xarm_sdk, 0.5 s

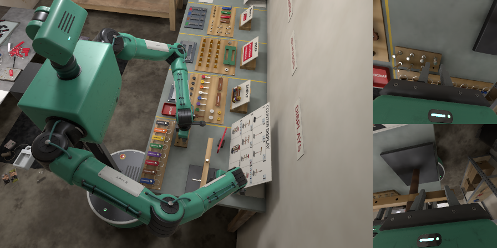R 586 -149 147, -48 0 -88, 1 -100 0, 50. L 429 129 89, 1 1 -100, 0 -100 -1, 26. Base. Camera 538 -515 1299, -8 51 -85, 99 17 1
right.set_servo_cartesian([586.2, -148.6, 147.1, -180.0, 28.8, 0.4])
right.set_gripper_position(390)
left.set_servo_cartesian([429.1, 129.0, 89.0, -179.6, -0.5, 0.0])
left.set_gripper_position(205)
base.move(0.0, 0.0, 0.0)

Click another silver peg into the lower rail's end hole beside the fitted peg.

right.set_servo_cartesian([586.3, -148.4, 147.2, -179.9, 28.8, 0.4])
left.set_servo_cartesian([428.0, 127.9, 55.8, -179.7, -0.4, 0.0])
base.move(0.1, -0.1, 0.0)
